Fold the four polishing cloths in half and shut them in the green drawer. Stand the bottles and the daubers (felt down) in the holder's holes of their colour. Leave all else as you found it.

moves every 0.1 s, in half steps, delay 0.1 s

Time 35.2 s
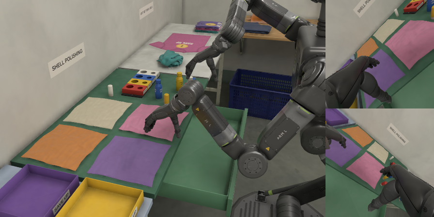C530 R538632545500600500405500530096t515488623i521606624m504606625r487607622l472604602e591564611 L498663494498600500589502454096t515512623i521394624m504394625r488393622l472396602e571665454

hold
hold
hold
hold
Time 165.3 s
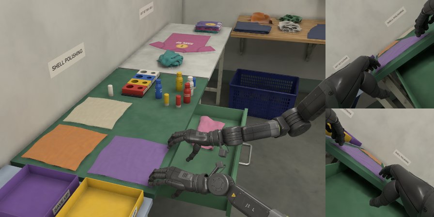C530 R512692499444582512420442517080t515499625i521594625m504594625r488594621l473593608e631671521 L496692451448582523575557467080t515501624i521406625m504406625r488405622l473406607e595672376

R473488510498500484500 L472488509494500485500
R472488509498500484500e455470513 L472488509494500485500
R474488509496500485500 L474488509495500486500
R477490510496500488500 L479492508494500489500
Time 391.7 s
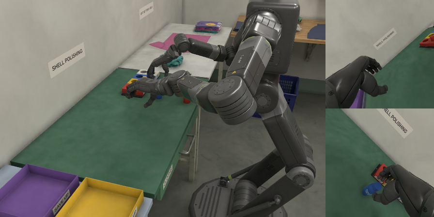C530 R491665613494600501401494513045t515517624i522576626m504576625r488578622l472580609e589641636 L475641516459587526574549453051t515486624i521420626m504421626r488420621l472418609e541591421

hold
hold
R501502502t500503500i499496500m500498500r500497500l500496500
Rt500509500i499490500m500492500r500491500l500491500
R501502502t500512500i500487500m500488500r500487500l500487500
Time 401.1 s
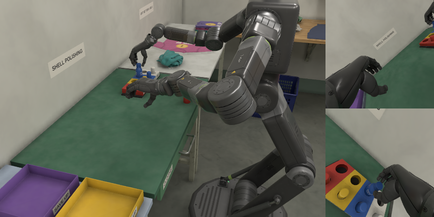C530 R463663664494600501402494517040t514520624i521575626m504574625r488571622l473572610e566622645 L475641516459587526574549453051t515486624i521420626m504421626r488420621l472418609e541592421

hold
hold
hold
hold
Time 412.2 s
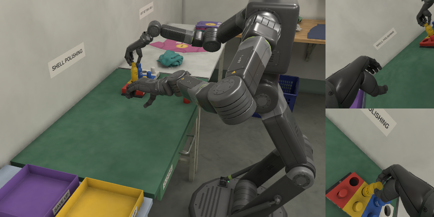C530 R458656648494600501401494514019t515529624i522563625m504564625r488559622l473561609e561622641 L474641516459587526574549453051t515486624i521420626m504421626r488420621l472418609e541592421

R502502503
R501504502
R501504502
R503506500
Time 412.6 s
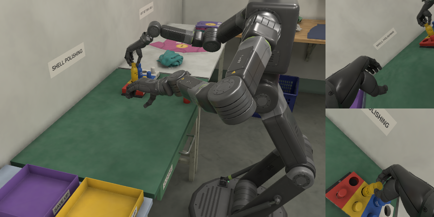C530 R457657648494600501401494514019t515529624i522563625m504564625r488559622l473561609e561623640 L475641516459587526574549453051t515486624i521420626m504421626r488420621l472418609e541592421

R503508500
R503512500t502513497m500495498
R503512500
R503514500
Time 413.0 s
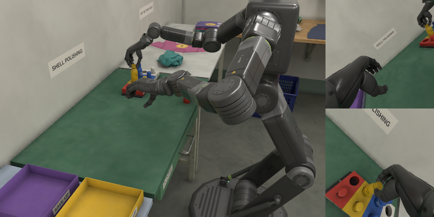C530 R458659648494600501401494514019t515529624i522563625m504564625r488559622l473561609e562623640 L474641516459587526574549453051t515486624i521420626m504421626r488420621l472418609e541592421

R503514500
R503514500
R501512502
R501508502
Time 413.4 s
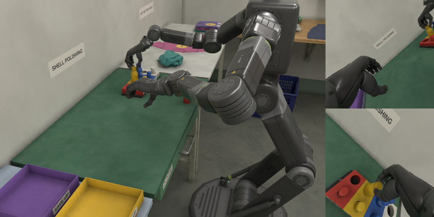C530 R458662648494600501401494514019t516529624i522563625m504563625r488559622l473561609e562624639 L474641516459587526574549453051t515486624i521420626m504421626r488420621l472418609e541592421

R501506502
hold
hold
hold
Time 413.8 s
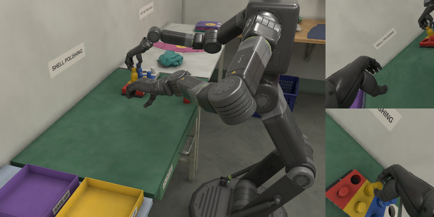C530 R457663648494600501401494514020t516529624i521563625m504564625r488559622l473561609e562624639 L475641516459587526574549453051t515486624i521420626m504421626r488420621l472418609e541592421

Rt501507498i499495498m500498499
Rt500499500i500499500m500499500
Ri500501500m500501500r500501500l500501500
Rt500499500i500502500m500502500r500502500l500502500
Rt500498500i500502500m500503500r500503500l500503500
Rt500497500i500503500m500503500r500504500l500504500
Rt500492500i500509500m500508500r500512500l500510500
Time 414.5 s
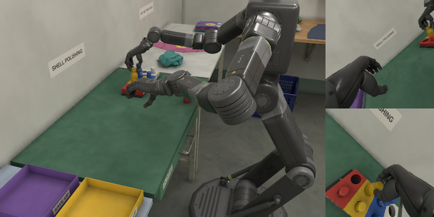C530 R457664648494600501401494514026t516526624i522566625m504567625r488562622l473564610e562624639 L475641516459587526574549453051t515486624i521420626m504421626r488420621l472418609e541592421

Rt500492500i500510500m500510500l500512500
Rr500510500l500511500
Rr500507500l500507500
hold
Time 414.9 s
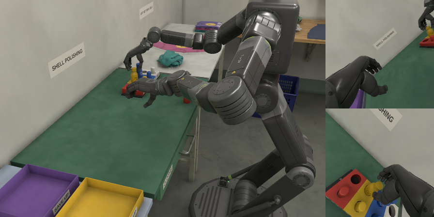C530 R457664648494600501401494514043t515518624i522576626m504576625r488574622l473577610e562624639 L475641516459587526574549453051t515486624i521420626m504421626r488420621l472418609e541592421

hold
hold
hold
R504484502
R504470502
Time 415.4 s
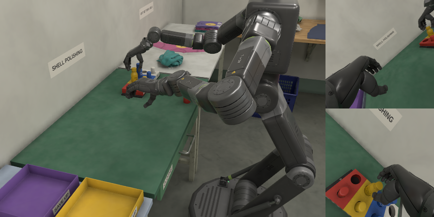C530 R458663648494600501401494514044t516518624i522576626m504577625r488577622l473578610e562624639 L474641516459587526574549453051t515486624i521420626m504421626r488420621l472418609e541592421

R509456498
R516454491
R534460479
R550472470
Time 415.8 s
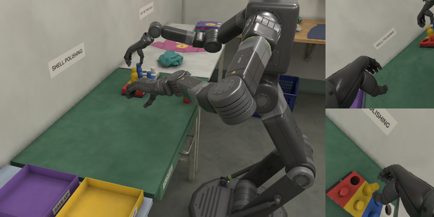C530 R460655646494600501401494514044t516518624i522576626m504577625r488577622l473578610e564624641 L474641516459587526574549453051t515486624i521420626m504421626r488420621l472418609e541592421

R562482463
R566486461497500500500
R566492458
R566498458
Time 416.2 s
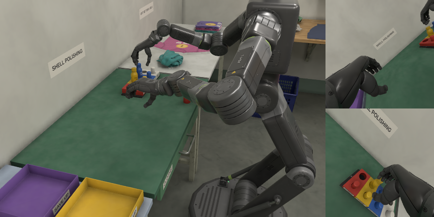C530 R472652638494600500401494514044t516518624i522576626m504577625r488577622l473578610e574630643 L475641516459587526574549453051t515486624i521420626m504421626r488420621l472418609e541592421

R565502457
R566502458
R566502458500498500500
R566504458
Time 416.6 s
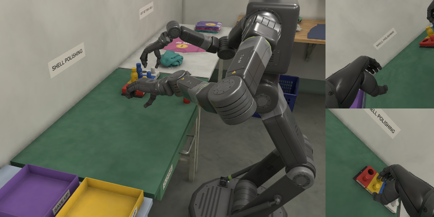C530 R485653630493600500401493514044t516518624i522576626m504577625r488577622l473578610e583635643 L475641516459587526574549453051t515486624i521420626m504421626r488420621l472418609e541592421

R566504458
R564504459499498498500
R563504458
R563504458
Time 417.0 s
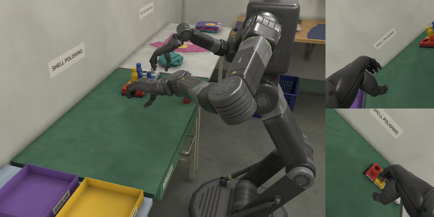C530 R497654621493600500401493513044t516518624i522576626m504577625r488577622l473578610e593639642 L475641516459587526574549453051t515486624i521420626m504421626r488420621l472418609e541592421

R566504458
R566504458500498500500
R564504459
R563504458
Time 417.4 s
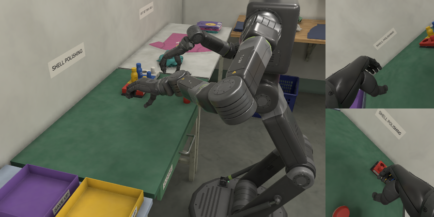C530 R510655613493600500401493512044t516518624i522576626m504577625r488577622l473578610e602642640 L475641516459587526574549453051t515486624i521420626m504421626r488420621l472418609e541592421

R563504458
R563504458499498498500e542504493
R558502461
R552502469
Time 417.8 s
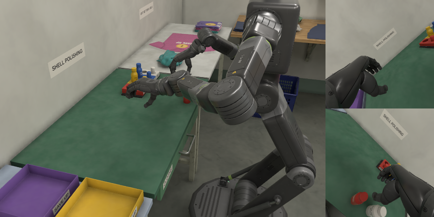C530 R522655604493600500401493511044t516518624i522576626m504577625r488577622l473578610e611643638 L475641516458587526574549453051t515486624i521420626m504421626r488420621l472418609e541591421

R539502476
R527504482
R513512490
R506520498
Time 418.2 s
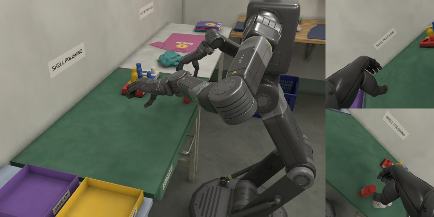C530 R528656600494600500401494511044t516518624i522576626m504577625r488577622l473578610e615644636 L475641516458587526574549453051t515486624i521420626m504421626r488420621l472418609e541592421

R501526502
R500528503
R500530503
R500528503
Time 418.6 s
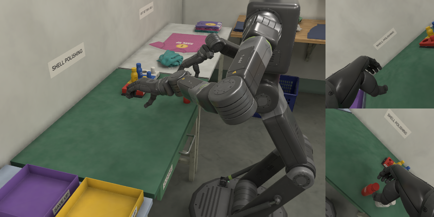C530 R528662600494600500401494511044t516518624i522576626m504577625r488577622l473578610e619643636 L475641516458587526574549453051t515486624i521420626m504421626r488420621l472418609e541592421

R500522503
R498516501
hold
hold
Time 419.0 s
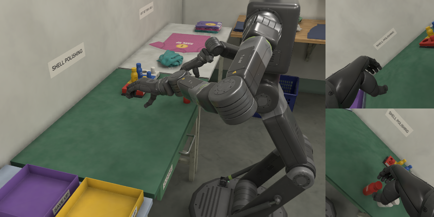C530 R528665600494600500401494511044t516518624i522576626m504577625r488577622l473578610e620643636 L475641516458587526574549453051t515486624i521420626m504421626r488420621l472418609e541592421

R500500503
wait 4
R497500502
hold
R497500502
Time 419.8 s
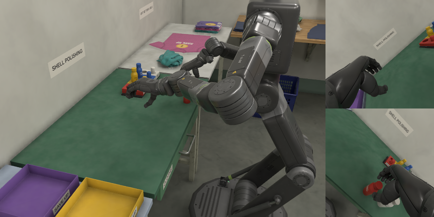C530 R528666600494600500401494511044t516518624i522576626m504577625r488577622l473578610e620643636 L475641516458587526574549453051t515486624i521420626m504421626r488420621l472418609e541592421

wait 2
Rt499506500i499494500m500494500r500494500l499497500
Rt499511500i499488500m500489500r500488500l499491500
Rt500512500i500487500m500488500r500487499l500490500
R498500504t500510500i500494500m500489500r500494499l500490499
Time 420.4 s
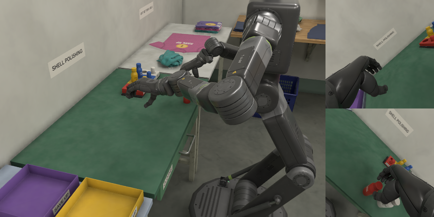C530 R528666600494600500401494511028t515525624i521568626m504569625r487569622l472572610e620643636 L475641516458587526574549453051t515486624i521420626m504421626r488420621l472418609e541592421

Rt500499500i500495500m500495500r500495500
Rt500501499i500496499m500500499r500494500l500493500
Rt501508498i500493498m501500499
R500500500t501513497
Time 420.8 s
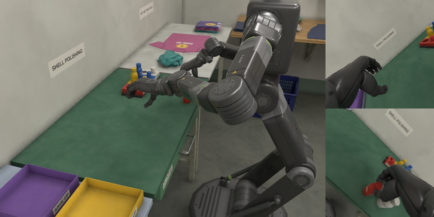C530 R527666601494600500401494511022t515526624i521563626m504563625r487560622l472563609e620643636 L475641516458587526574549453051t515486624i521420626m504421626r488420621l472418609e541592421

Rm500498499
Rt501512497i499492498m500496499r500499500l500498500
hold
Ri499491498r500499500
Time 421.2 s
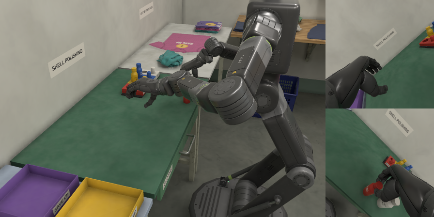C530 R528666601494600500401494511020t515529624i521563626m504564625r488558621l473560609e620643636 L475641516458587526574549453051t515486624i521420626m504421626r488420621l472418609e541592421

Rt502512497
hold
Rt502513496
R498494504i500491497
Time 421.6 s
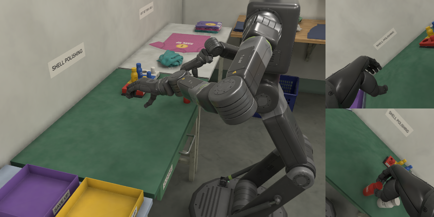C530 R528666600494600500401494511019t515529624i521563626m504563625r488557621l473559609e620643636 L475641516458587526574549453051t515486624i521420626m504421626r488420621l472418609e541592421

R496482505499498498500t502514496m500496498
R488470507i499490497
R477462510i499490497m500495498
R464458515499500498500t502515496
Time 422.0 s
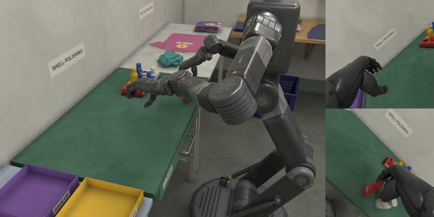C530 R526661601494600499401494510019t515529624i521563626m504563625r488557621l473559609e616643637 L475641516458587526574549453051t515486624i521420626m504421626r488420621l472418609e541592421

R454458519t502516496i499489497
R447462522
R444468525
R440472527
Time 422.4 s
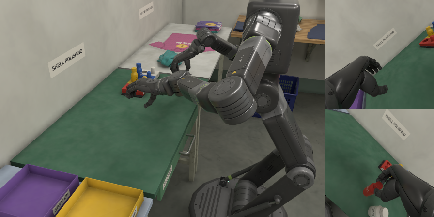C530 R516654605495600499401495510019t515529624i521563626m504563625r488557621l473559609e604643638 L475641516458587526574549453051t515486624i521420626m504421626r488420621l472418609e541592421

R439478525
R438478527
R438480527
R438478527
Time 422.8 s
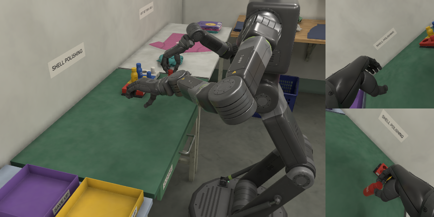C530 R504650610495600499401496510019t515529624i521563626m504563625r488557621l473559609e592641638 L475641516458587526574549453051t515486624i521420626m504421626r488420621l472418609e541592421

R438480527
R439480528
R439482528
R438486527
